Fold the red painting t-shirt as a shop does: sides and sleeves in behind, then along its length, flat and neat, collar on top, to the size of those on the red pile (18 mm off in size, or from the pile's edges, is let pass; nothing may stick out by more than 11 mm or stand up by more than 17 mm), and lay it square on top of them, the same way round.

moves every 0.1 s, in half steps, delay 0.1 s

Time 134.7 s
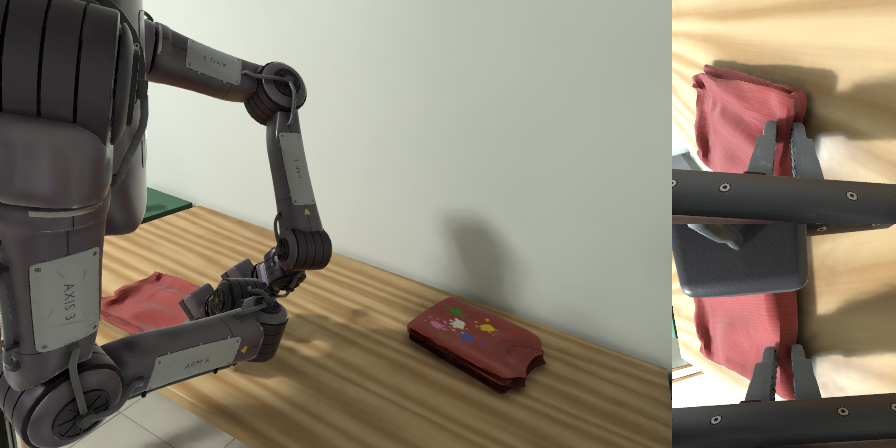C521 R446638446449570550564570468014e442584346 L456638469442571539564570468014e474527476

hold
R498498498500500500493 L500498498500500500493
R498498498500500500493 L500498498500500500493
R500498498500500500493
hold
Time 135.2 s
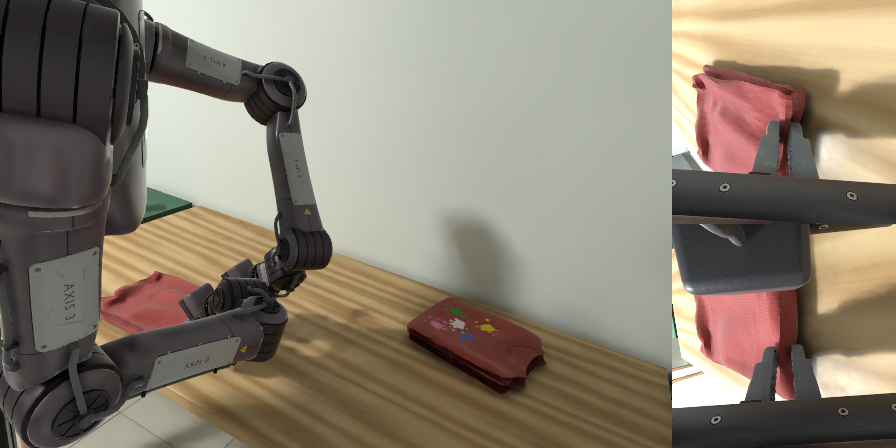C521 R446638446449570550564570468014e442584346 L456638469441571538564570468008e474527476

hold
hold
R498500498
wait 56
L498500498500500498512
hold
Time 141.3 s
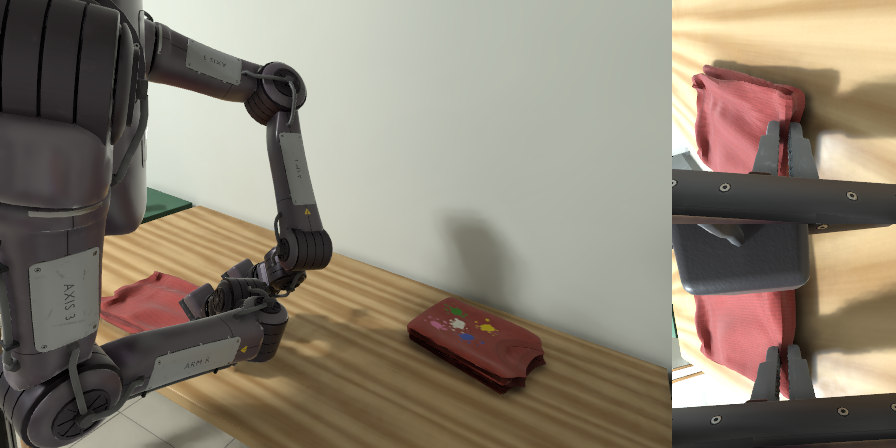C521 R446638446449570550564570468008e442584346 L456638469442572538564570468008e474527476

hold
hold
hold
hold
L498498498500500500510
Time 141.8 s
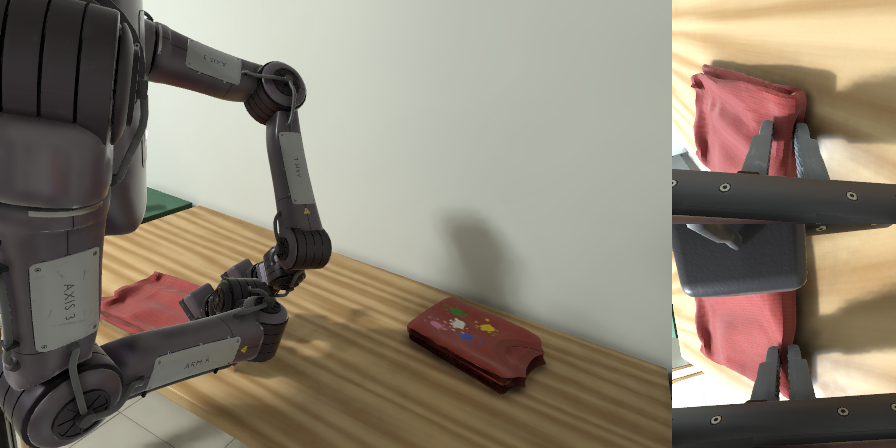C521 R446638446449570550564570468008e442584346 L456638469442572538565569468020e474527476

hold
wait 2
L500498498
L502498498
L503496495
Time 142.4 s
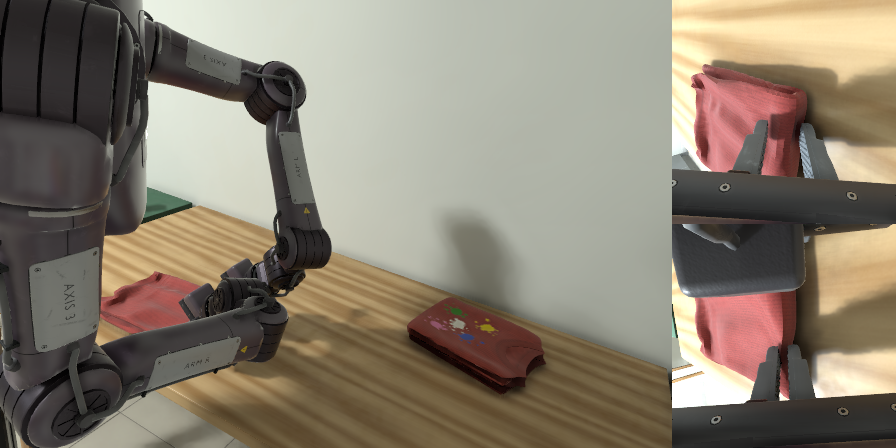C521 R446638446449570550564570468008e442584346 L456638469442572538565569468030e474527476

L505494495
L507494495
L507494493500502500500
L507494493
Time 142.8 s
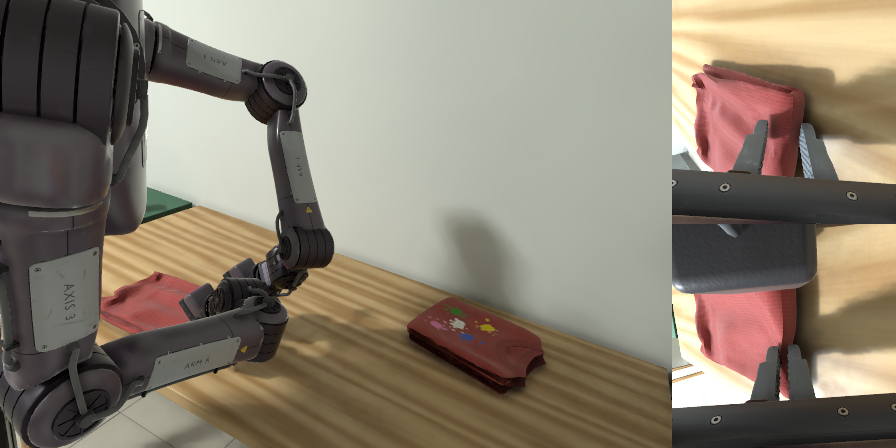C521 R446638446449570550564570468008e442584346 L457637468442572538565569468030e474527476

L507494493
L507494495
L507494495
L507494493
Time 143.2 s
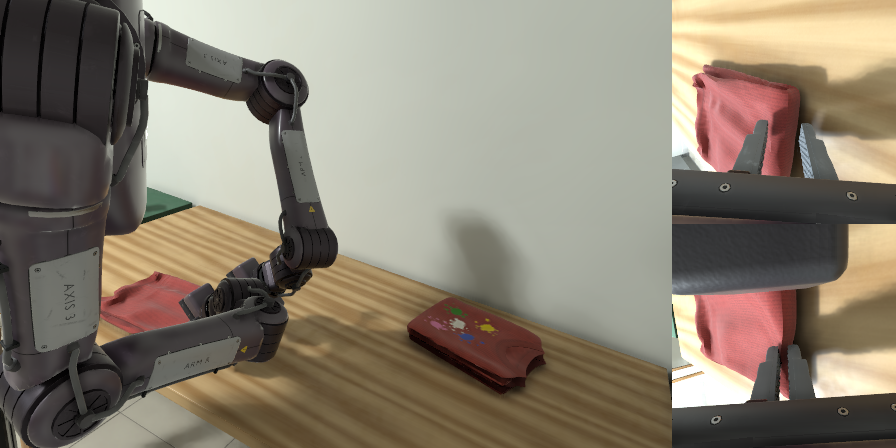C521 R446638446449570550564570468008e442584346 L459636467442572539564569467030e475526475

L505494495
L502496498
L500498498
hold
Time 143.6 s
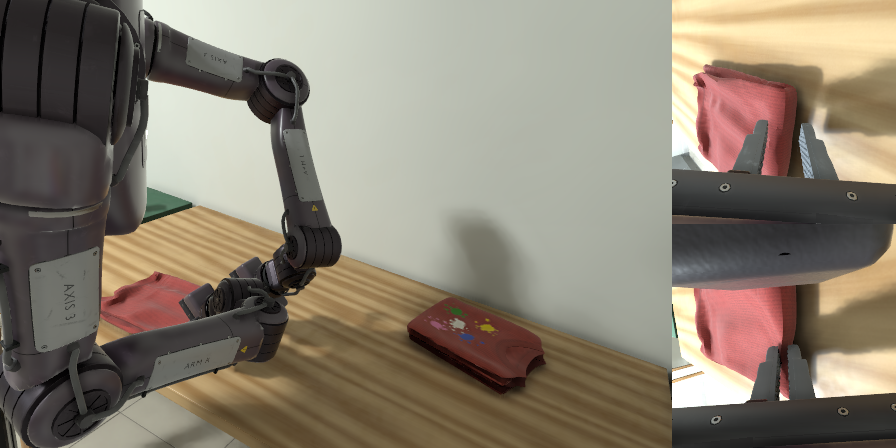C521 R446638446449570550564570468008e442584346 L461635466442572539564569467030e476526474

hold
L498500498
L496502501
L496504501
L494506501
L494506501
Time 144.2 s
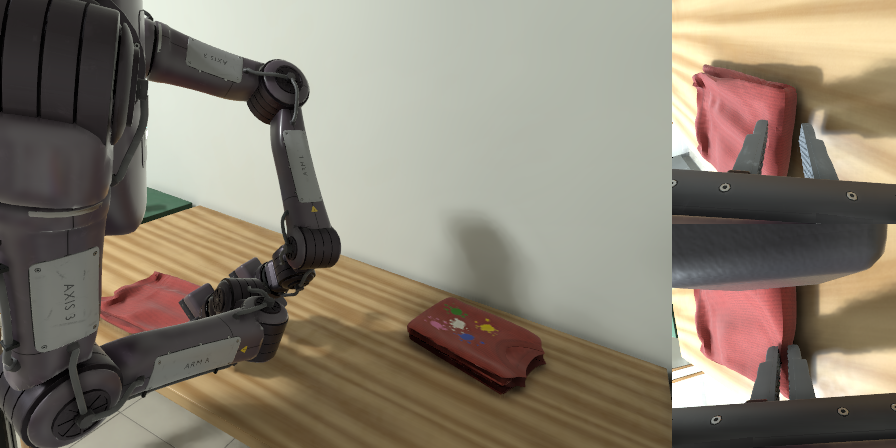C521 R446638446449570550564570468008e442584346 L460636467442572539564569467030e475526474

L494504501
L492502501502500500500
L492502501
L492504501
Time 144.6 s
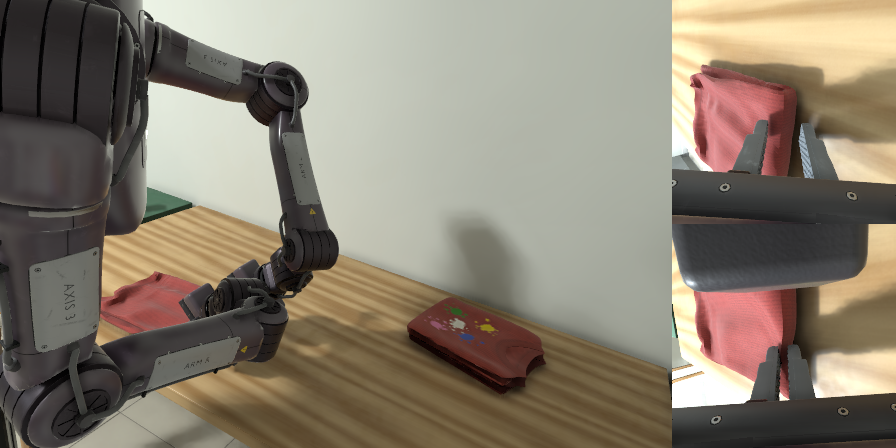C521 R446638446449570550564570468008e442584346 L459637467442572539564569468030e475527474

L492502503500500500497
L492502503500500500497
L494500503
L494500501
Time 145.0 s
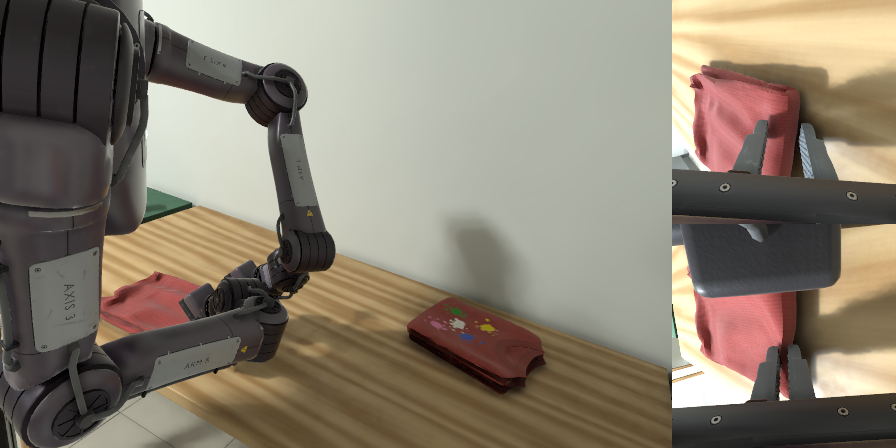C521 R446638446449570550564570468008e442584346 L458638468442572539564569468027e475528475

hold
hold
L496498499500500500490
L496498499500500500490
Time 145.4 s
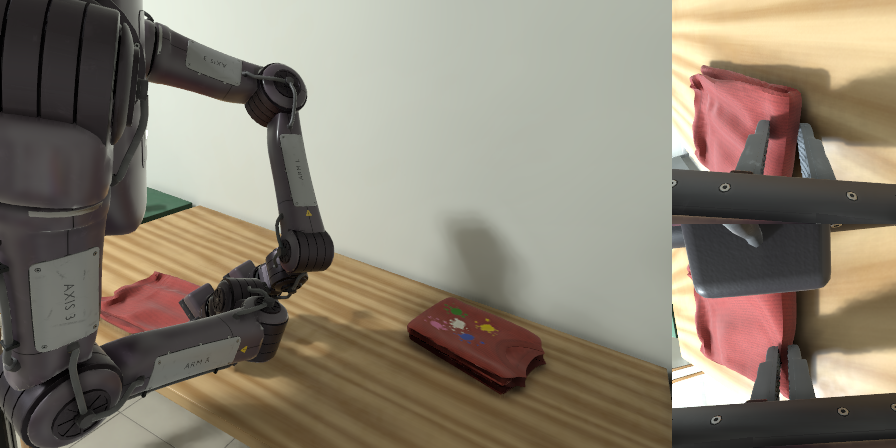C521 R446638446449570550564570468008e442584346 L457638468442572539564569468027e475528475

L500498500500500500503
hold
hold
L498500498500500500496
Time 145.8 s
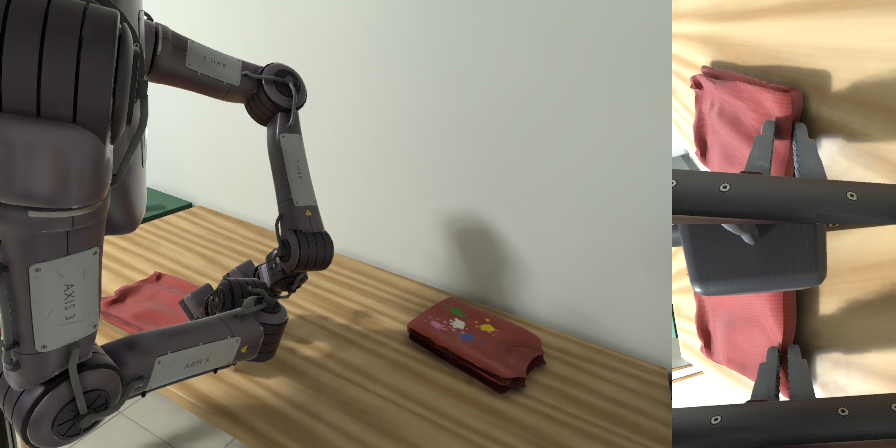C521 R446638446449570550564570468008e442584346 L457638469442572539564569468017e474528475

hold
hold
hold
L500498498500500500493
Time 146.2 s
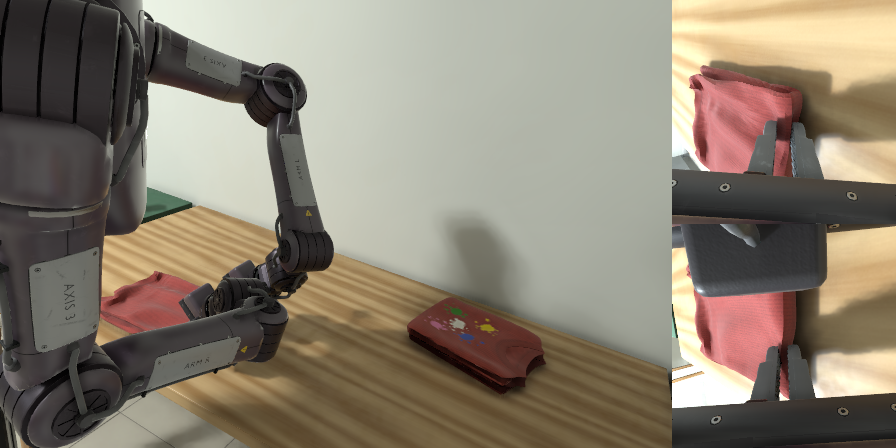C521 R446638446449570550564570468008e442584346 L457638468442572539564569468014e474528475

L500498498500500500493
hold
hold
hold
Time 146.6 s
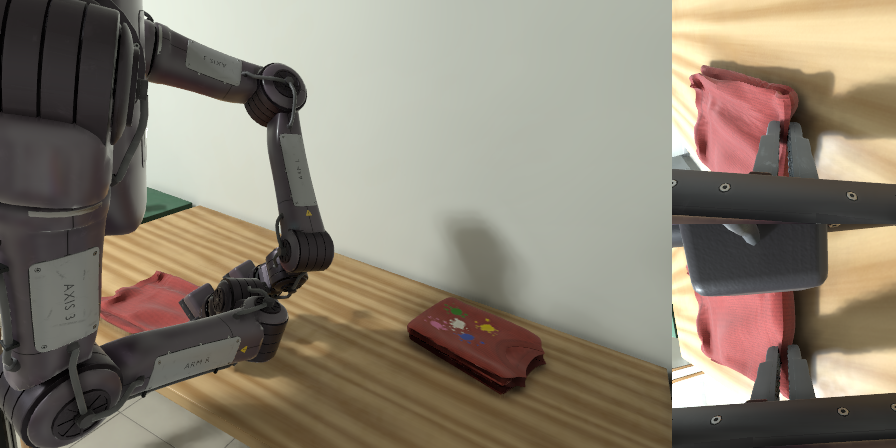C521 R446638446449570550564570468008e442584346 L457638468442572539564570468008e474528475

hold
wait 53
R500496498500500498500 L498496498500500498500
R500494498 L500490498
R500492498500502498500 L500488498500500498500
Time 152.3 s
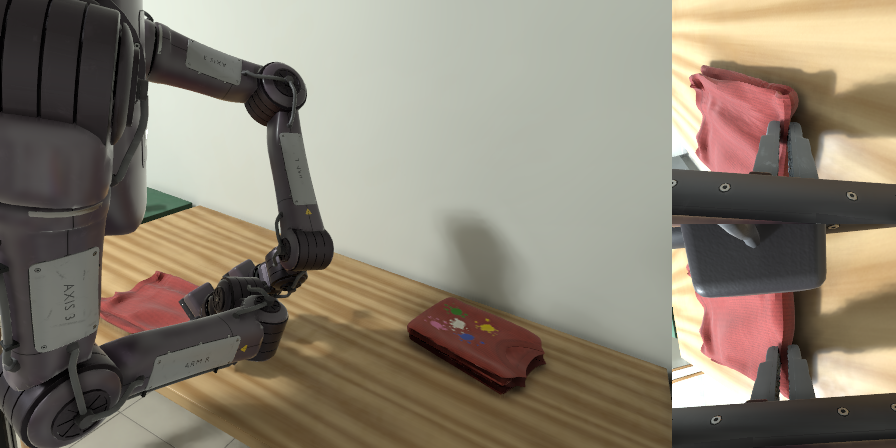C521 R446637445450570550565569468008e442584346 L457638468443572539565569468008e474528476

R500488498499502496500 L500486498499500496500
R500484498499500496500 L500484498499500496500
R502480498497500496500 L502480498499500496500
R503476495497500494500 L501478496497500496500
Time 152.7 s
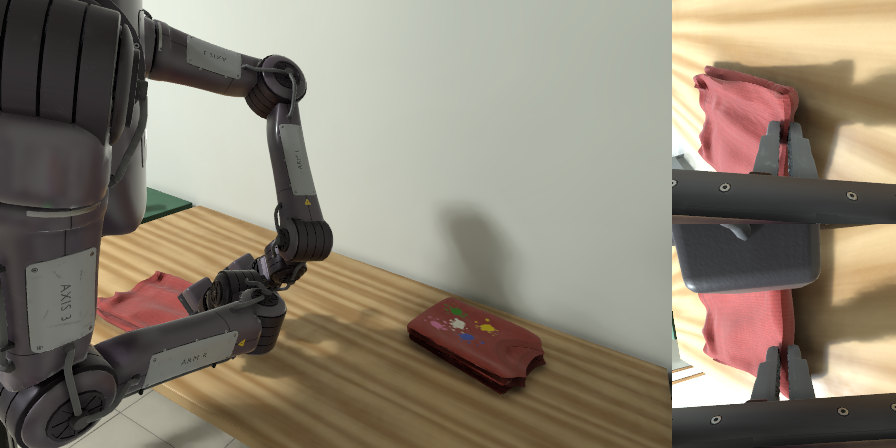C521 R446635445452572550566567467008e441584345 L457635468444574538566567467008e474525478

R503476495499500494500 L503476495497500494500
R501474496497500494500 L503472495499500494500
R503470493497500494500 L503470495497500494500
R505468495497500494500e514502502 L505468495497500494500e496466513
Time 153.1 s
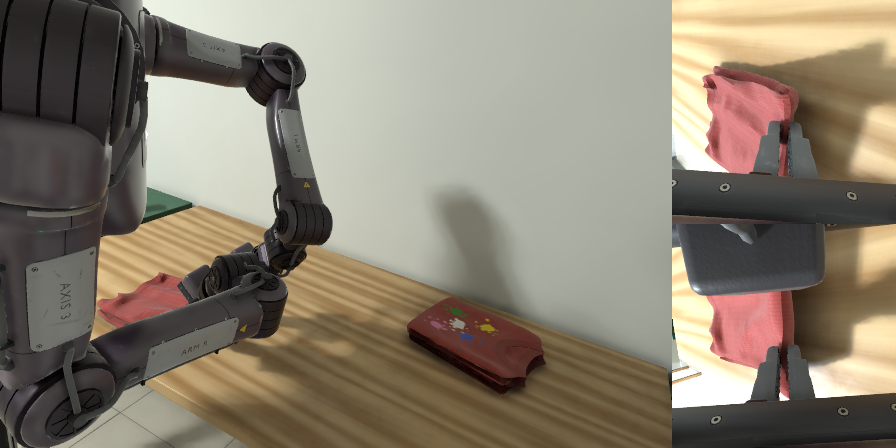C521 R447629445455575549569564466008e440584346 L458629468448577537569564466008e473520481

R505470495497500494500e530504496 L507468495497500494500e503458504
R507468493497500492500e536504495 L507468495497500494500e502454500
R507468493497500492500e538504497 L507468493497500492500e499458504
R507468493497500494500e550504497 L507466493499500492500
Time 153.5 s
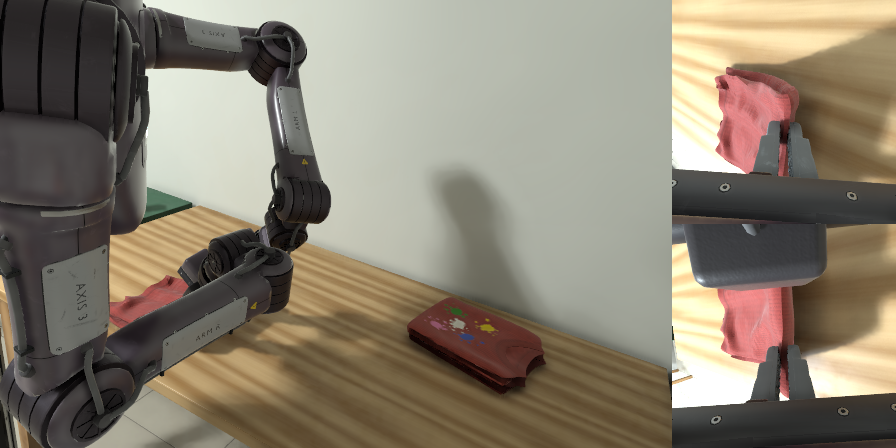C521 R449622444459578547572559464008e445584345 L460622467451580535572559464008e472511483

R507466493499500494500e574500492 L507466495499500494500
R507466493497500494500e593494489 L507466495497500494500
R509468493497500494500e598488494 L509468493497500494500
R509468493497500494500e595482499 L509468493497500494500
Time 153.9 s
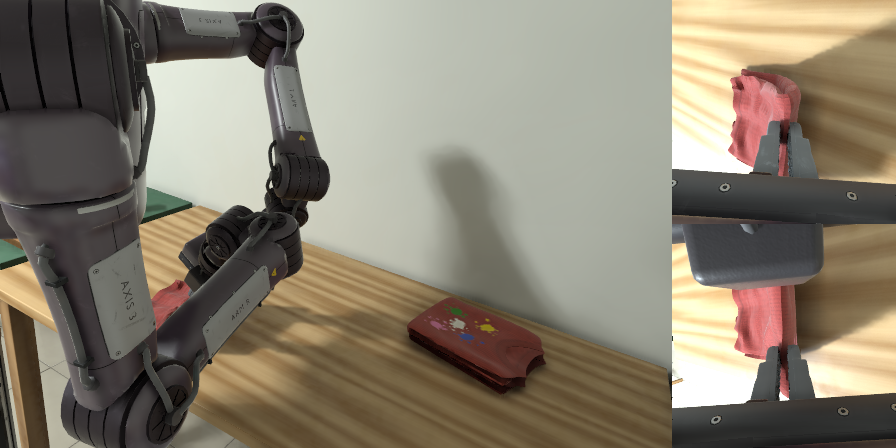C521 R451615443464581546575555463007e460584343 L462615466456583534575555463008e471504486

R509466493497500494500e589474504 L509466491497502492500
R509466491497500494500e586468506 L509464493497500492500
R509466491497500492500e582464509 L509466493497500494500e492464501
R511466492497500492500e579460513 L511466490497500494500e495456491
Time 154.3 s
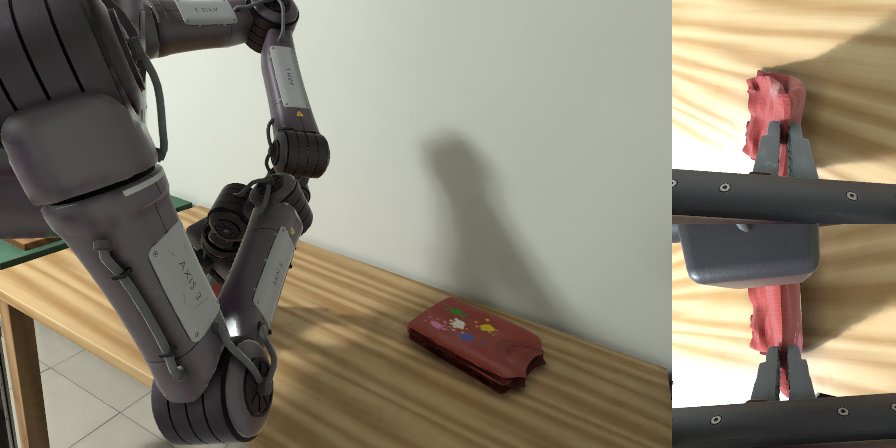C521 R453608441468584544577550461007e480579343 L465608465460586531578550461008e468497488

R513466492497500494500e575456514 L513466490499500492500e491460495
R513466490497500494500e569452515 L511466490499500494500
R513466490497500494500e563448515 L511466490497500494500
R513464490497500494500e559446516 L513466492497500492500
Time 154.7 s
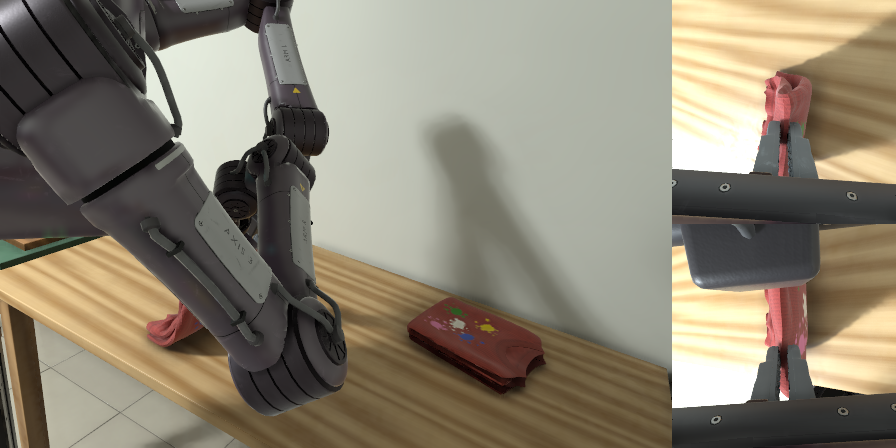C521 R456600440473586543580545460007e496569346 L468600463465589530580545460008e466489488

R513464490497500492500e555444516 L513464490497500492500
R513466490497500492500e551442515 L515464490497500494500
R513466490497500494500e546440514 L515464490497500494500
R514464488497500494500e542440510 L514466488497502494500e487466494
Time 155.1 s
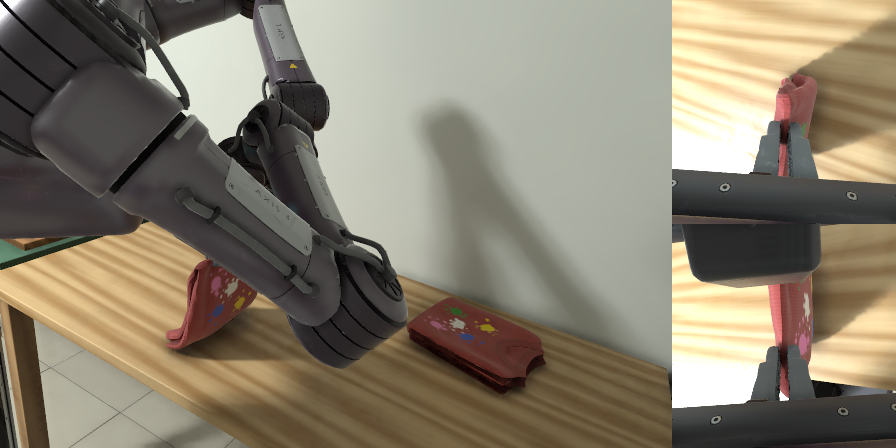C521 R460592438478589541582540459007e511553351 L471592461470591528582539459008e461482490

R516464488497500492500e536440509 L514466488497502492500e486458486
R516464488497500492500e531440508 L514464488499500492500e486464490
R514464488497500492500e529440506 L516464488499500494500e485474496
R517464490497500492500e525440503 L517464490497500494500e484480498
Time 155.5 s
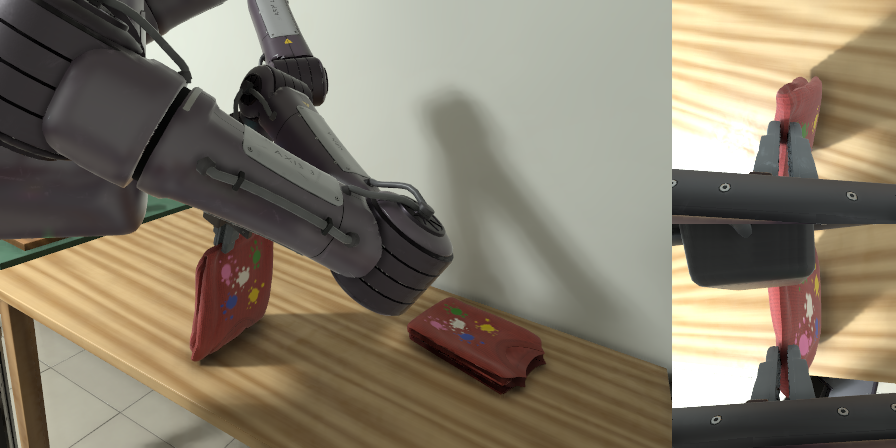C521 R463585435482590539584535458007e516543353 L475585459475593526584535458007e458475488

R517464490497500494500e522442501 L517464490497500492500
R515468490497500494500e520442497 L515468490497500494500
R513470490499500494500e516444496 L515472490497500494500
R513474490499500494500e513452494 L515474490
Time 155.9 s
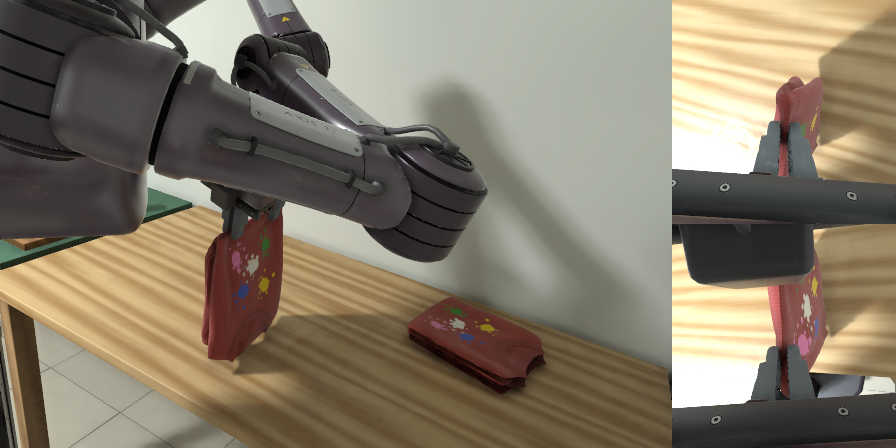C521 R467578433487592537585530457007e521530354 L479578457479595524585530457007e455471488

R511478490e509460493 L511476490499500496500
R509480491498500498500e505466495 L509480491499500496500
R507482493497500496500e505470495 L507482493499500496500e495482491
R505486495e503474493 L505486495e494478487
